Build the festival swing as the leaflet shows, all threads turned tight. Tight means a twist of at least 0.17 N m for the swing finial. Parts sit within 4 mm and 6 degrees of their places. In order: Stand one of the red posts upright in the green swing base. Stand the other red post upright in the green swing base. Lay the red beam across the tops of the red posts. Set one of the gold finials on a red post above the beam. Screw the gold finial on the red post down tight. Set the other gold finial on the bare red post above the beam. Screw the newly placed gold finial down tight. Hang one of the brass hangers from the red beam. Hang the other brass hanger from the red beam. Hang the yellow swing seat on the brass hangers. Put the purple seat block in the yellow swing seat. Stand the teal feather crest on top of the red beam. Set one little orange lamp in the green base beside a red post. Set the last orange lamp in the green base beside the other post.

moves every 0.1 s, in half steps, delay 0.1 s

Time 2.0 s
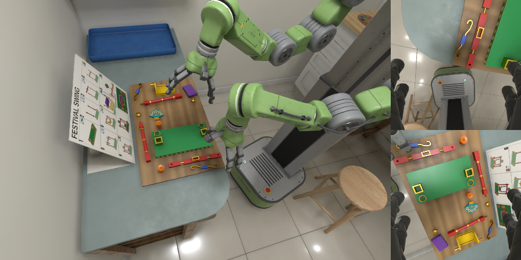C556 R503620369475596486403475496126t518426647i518574647m482574647r482426647e579599410 L534647333496600501457497590126t518574647i518426647m482426647r482574647e611603341

R466474434501482510500
R475480451501486510500
R486486473
R497492492498498504500
R502496500
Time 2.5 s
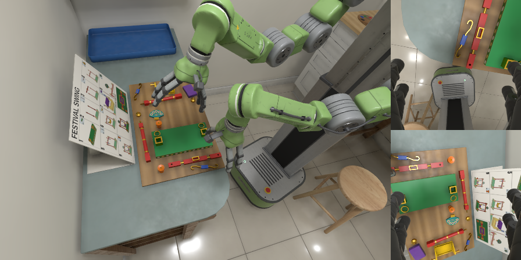C556 R495615355471594483406468484126t518426647i518574647m482574647r482426647e572593401 L534647333496600501457497590126t518574647i518426647m482426647r482574647e611603341

hold
hold
hold
hold
R506498500
hold
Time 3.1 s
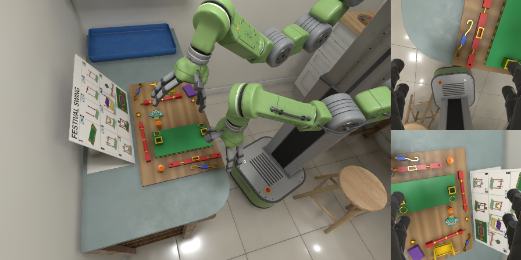C556 R495615355470594482407468484126t518426647i518574647m482574647r482426647e572593401 L534647333496600501457497590126t518574647i518426647m482426647r482574647e611603341

hold
hold
hold
B501497499
B505491495
B511482491
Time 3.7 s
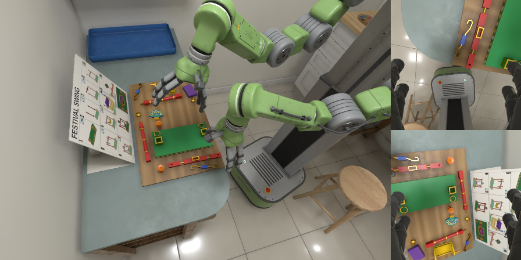C556 R495615355470594483407468484126t518426647i518574647m482574647r482426647e572593401 L534647333496600501457497590126t518574647i518426647m482426647r482574647e611603341

B516473486
R491504509 B520464482
B523457478
B526451475
B529446473
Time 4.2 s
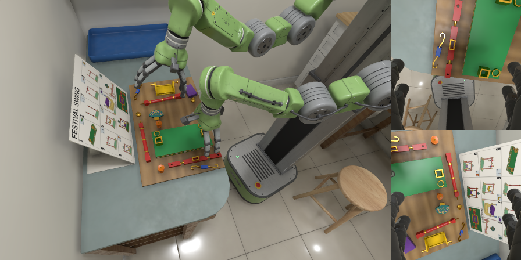C556 R477615373469594485406468489126t518426647i518574647m482574647r482426647e556593415 L514647349496600502462497593126t518574647i518426647m482426647r482574647e591603353

B530443471
B531442470
B531442470
B531443471
B529445473
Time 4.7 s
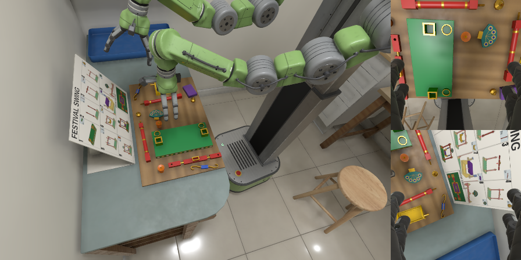C556 R445615413468594488405468500126t518426647i518574647m482574647r482426647e528593446 L479647385497600502473497596126t518574647i518426647m482426647r482574647e556603380

B527449474
B524455477
B521462480
B517470485
B512478489
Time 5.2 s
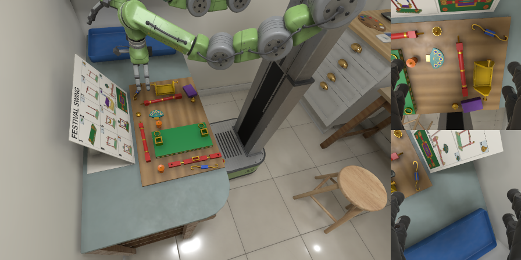C556 R421615450467594490406468509126t518426647i518574647m482574647r482426647e508593474 L452647419497600502482498598126t518574647i518426647m482426647r482574647e529603406

B507487493
hold
hold
B500500500
L504498498
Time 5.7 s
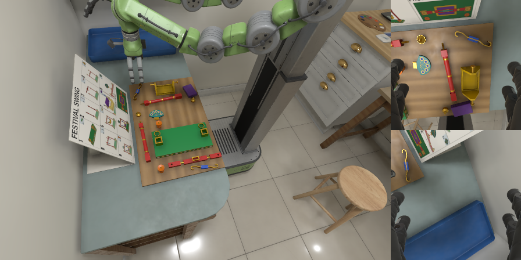C556 R416615459467594491406468511126t518426647i518574647m482574647r482426647e503593481 L447647427497600502484497599126t518574647i518426647m482426647r482574647e523603413

L498504496496498500500
L495508488490494503500
L496512476484492507500
L500514464479490509500
L501514452473488512500
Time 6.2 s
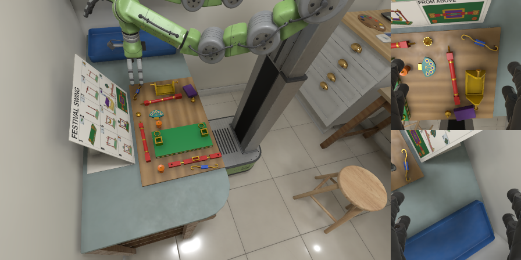C556 R416615459467594491406468511126t518426647i518574647m482574647r482426647e503593481 L445649424495600495481503598126t518574647i518426647m482426647r482574647e524604413

L498512442467486516500
L496508434461484520500
L493504428455484525500
L493492424452484529500
L495478424448486533500
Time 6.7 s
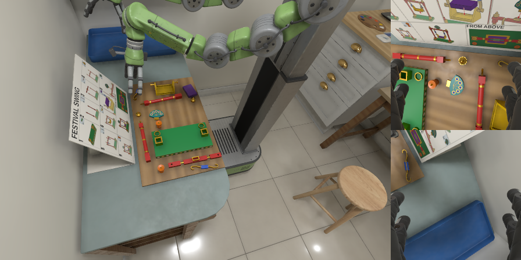C556 R416615459467594492406468511126t518426647i518574647m482574647r482426647e503593481 L444651407482591462465530589126t518574647i518426647m482426647r482574647e529610414

L493462426442490540500
Re498500498 L492442432437496544500e540526503
L489426449437508544500
L484420469438518540500
L479420491440528532500
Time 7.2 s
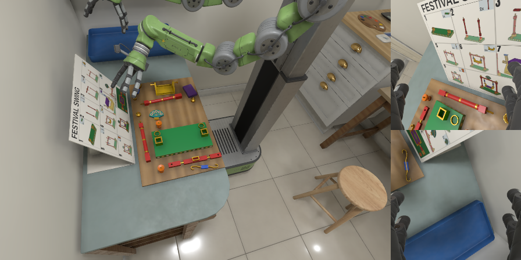C556 R416614459467594491406468511126t518426647i518574647m482574647r482426647e502593481 L440638387459548423444554563126t518574647i518426647m482426647r482574647e540618415

L473422514441536524500
L472430534443540518500
L475438554443544514500
L478446572442548510500
L481456581442550506500
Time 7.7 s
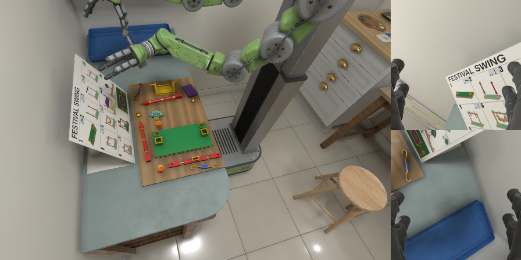C556 R416615459467594492406468511126t518426647i518574647m482574647r482426647e502593481 L432617393428496430450572547126t518574647i518426647m482426647r482574647e551625413

L485464585444550502500
L487472583444548496500
L487478575441546494500
L488484567441542492500
L488488563439540490500
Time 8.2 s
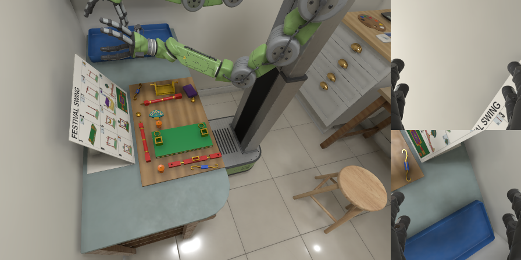C556 R416615459467594491406468511126t518426647i518574647m482574647r482426647e502593481 L426607416407472477467592522126t518574647i518426647m482426647r482574647e559629410

L489490555437536490500
L491492545435532490500
L492496535431530490500e485468487
L495506522431528488500
L497522508431526484500
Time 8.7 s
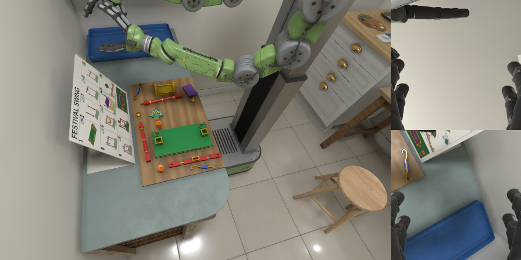C556 R416615459467594492406468511126t518426647i518574647m482574647r482426647e502593481 L422605432404482522476593473126t518574647i518426647m482426647r482574647e559624406

L504526498433526484500
L511534483433522484500
L516542471435520482500
L521544459437520480500
L527544446439520480500
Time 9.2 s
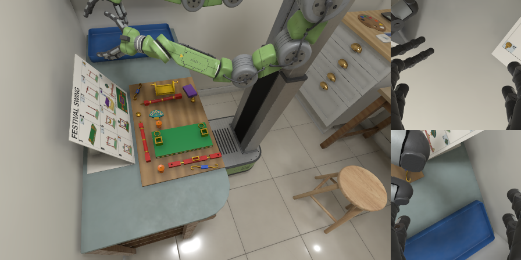C556 R416615459467594492406468511126t518426647i518574647m482574647r482426647e502593481 L423616430411519542478564426126t518574647i518426647m482426647r482574647e555621402

L530544438440518478500
L534542430444514475500
L539538421448512475500
L543534419450512475500
L545528417452512475500
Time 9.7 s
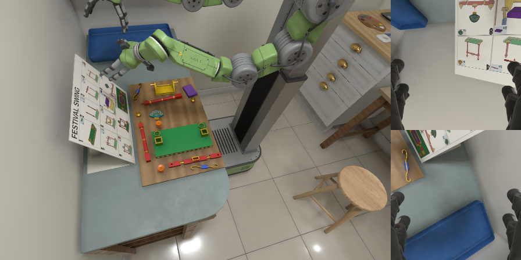C556 R416615459467594492406468511126t518426647i518574647m482574647r482426647e502593481 L432629412426558534474522406126t518574647i518426647m482426647r482574647e552617398

L547520417456510475500
L549514419460508476500
L547512423464508476500
L545508427469506478500
L544502433471504480500
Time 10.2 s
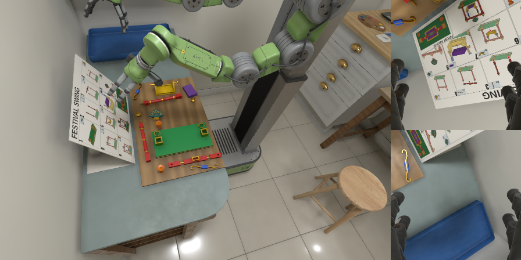C556 R416615459467594492406468511126t518426647i518574647m482574647r482426647e502593481 L445635389444582513466492406126t518574647i518426647m482426647r482574647e551613395

L542500439475504480500
L537496448479504481500e489494491
L531496456481502485500e490498493
L526496464485502489500
L522494475489502491500
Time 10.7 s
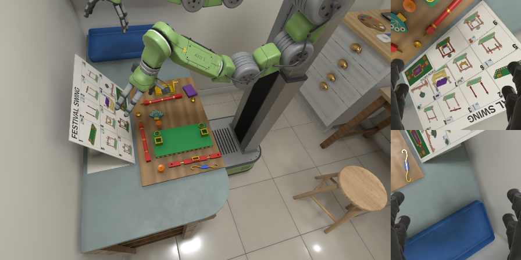C556 R416615459467594492406468511126t518426647i518574647m482574647r482426647e502594481 L456636372459591495460477411126t518574647i518426647m482426647r482574647e550612392

L517496483494500492500
L509498491496500496500
L506498498
hold
L502498500
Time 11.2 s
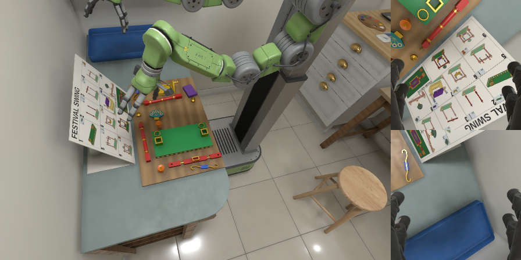C556 R416615459467594492406468511126t518426647i518574647m482574647r482426647e502594481 L460635368464593490458474413126t518574647i518426647m482426647r482574647e550611392

hold
hold
hold
hold
L504498502
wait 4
R502500502504498502500
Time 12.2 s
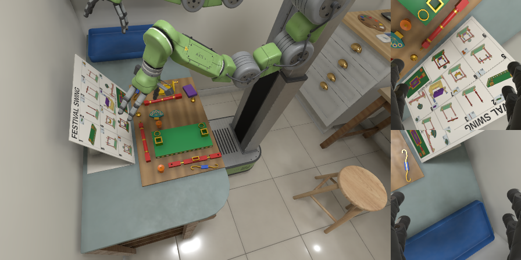C556 R416615459467594492406468511126t518426647i518574647m482574647r482426647e502594481 L460635368464593490458474413126t518574647i518426647m482426647r482574647e550611392

R502504506508498505500
R503508510515496509500
R501512512523492513500
R501512516531490516500
R503508520539488520500
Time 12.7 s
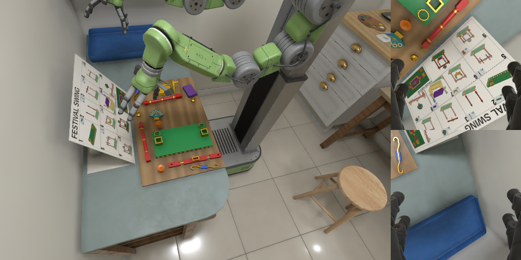C556 R416617461461592501408461503126t518426647i518574647m482574647r482426647e505596480 L460635368464593490458474413126t518574647i518426647m482426647r482574647e550611392

R506500524546486523500
R504490528556480527500
R502476530564476526500
R496462528568472524500
R488452525572468522500
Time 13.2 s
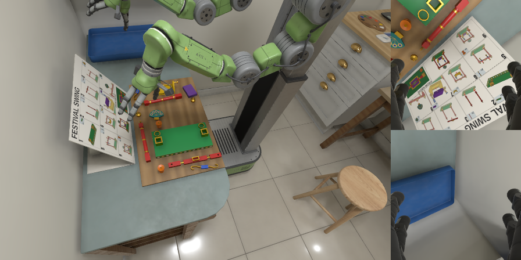C556 R415615469439573531421449466126t518426647i518574647m482574647r482426647e516605477 L460635368464593490458474413126t518574647i518426647m482426647r482574647e550611392

R479444519575466517500
R473436510579464515500
R470432500585462513500
R471430488589464510500
R476428475595466510500
